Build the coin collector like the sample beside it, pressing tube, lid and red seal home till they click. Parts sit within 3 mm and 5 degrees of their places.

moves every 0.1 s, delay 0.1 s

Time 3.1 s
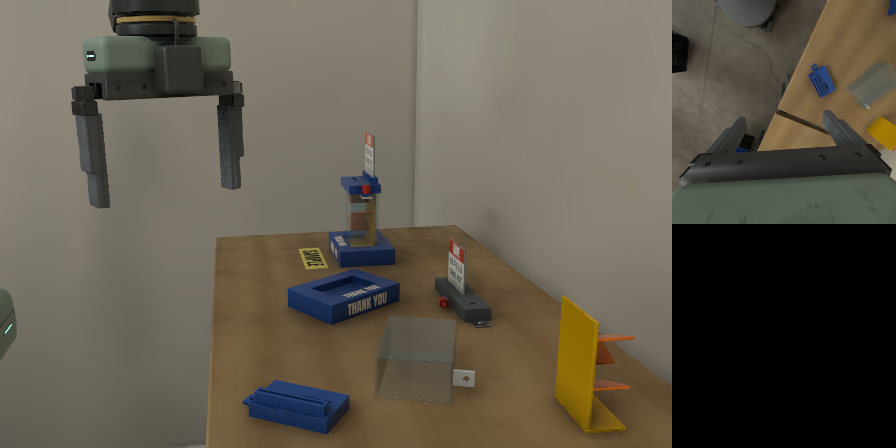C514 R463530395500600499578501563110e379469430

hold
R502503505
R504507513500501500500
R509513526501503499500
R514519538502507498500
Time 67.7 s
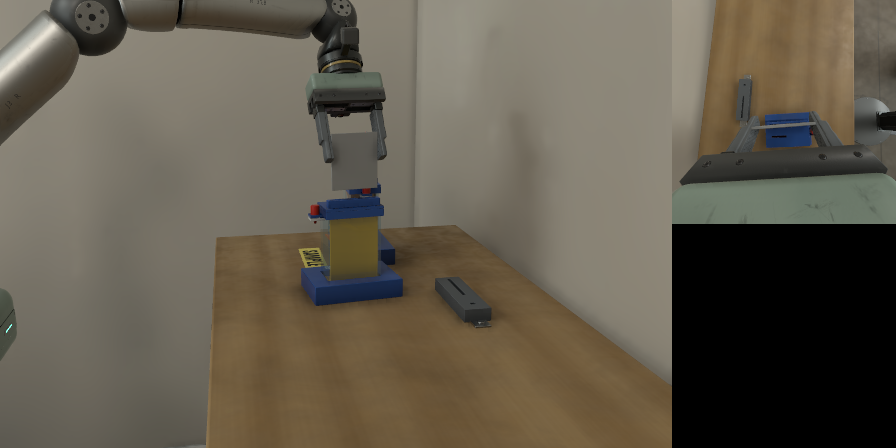C514 R505540503513587452404500473072e415489495

hold
hold
hold
R500502500
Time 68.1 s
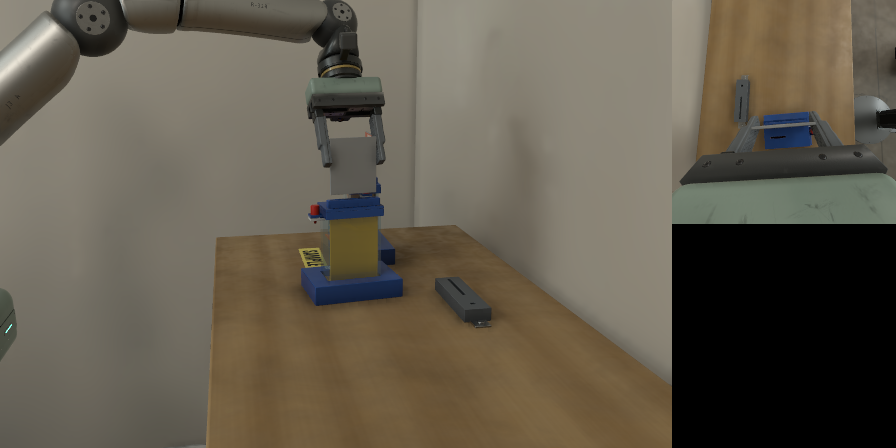C514 R505541503513587452404500473072e415488495

R500503500
R500504500499500500500
R500504500
R500505500
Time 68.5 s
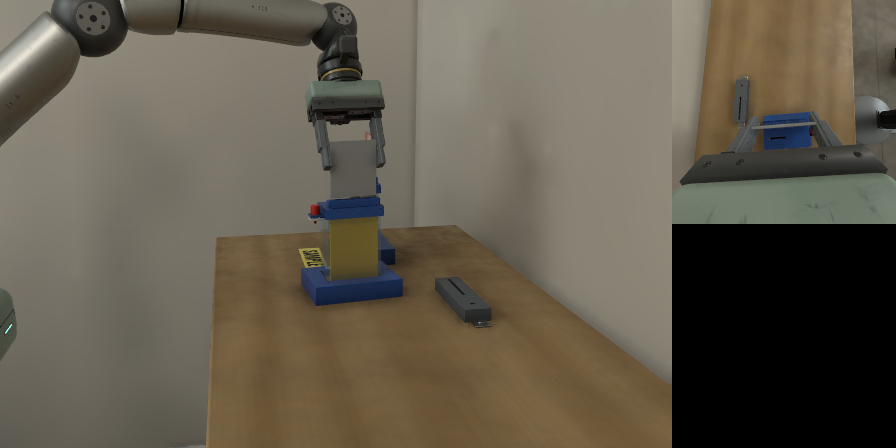C514 R505542503513586451404500473072e415489495

R500505500
R500505500
R500505500
R500504500
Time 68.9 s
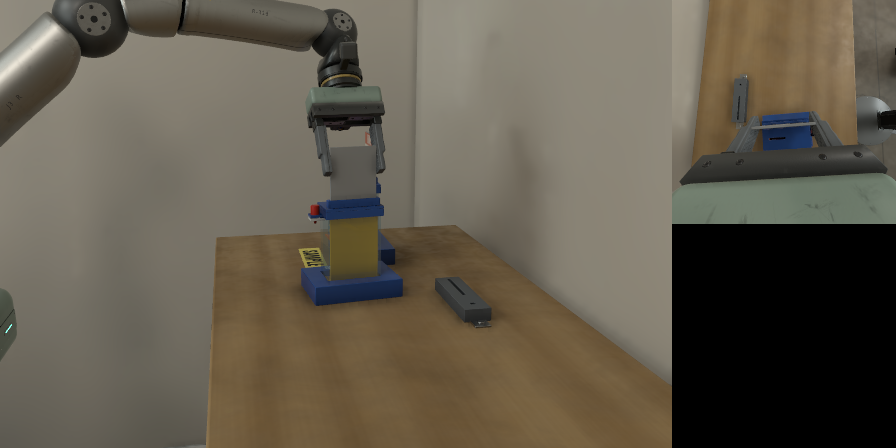C514 R505545503513586451404500473072e415489495

R500503500
hold
hold
hold
R500500500500500500515
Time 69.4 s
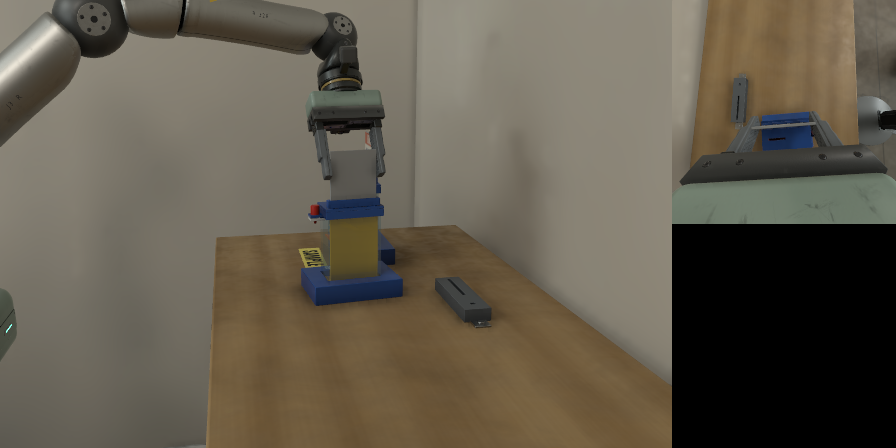C514 R505545503513586451404500473072e415489495

hold
hold
hold
R500498502
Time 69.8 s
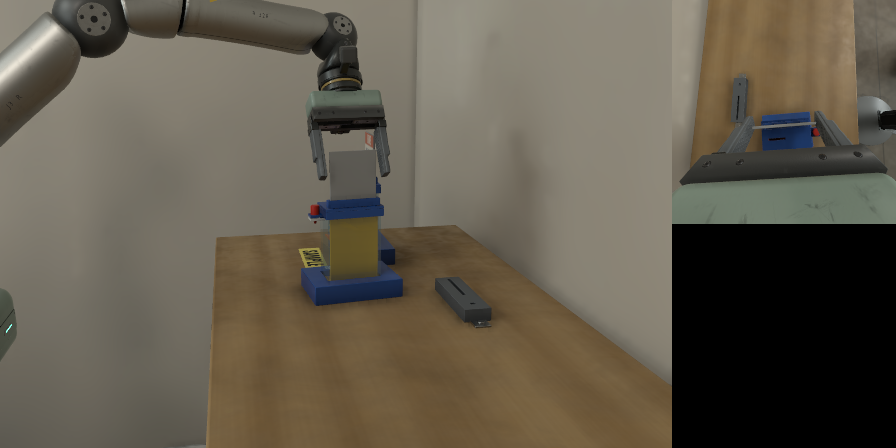C514 R505545503513586451404500473087e415489495

R499493504
R497486508
R496478512
R493473514500500500507
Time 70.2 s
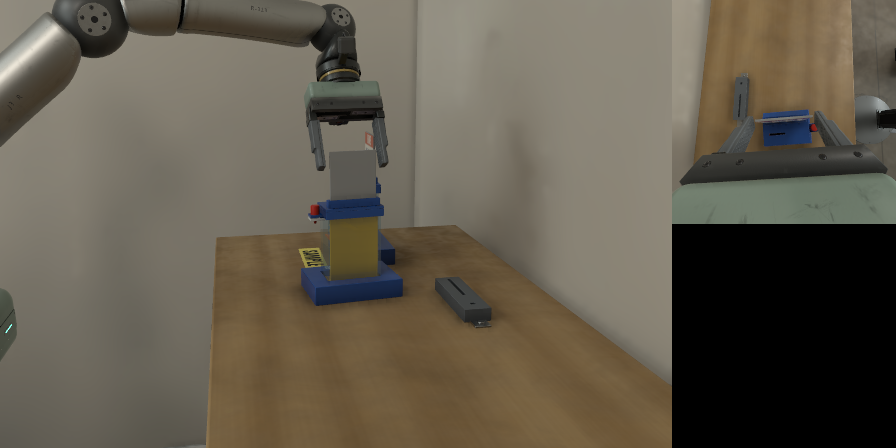C514 R504541506513586451404500473087e415489496

R488471513
R483471510499500500517
R479473506
R480478504500500500500
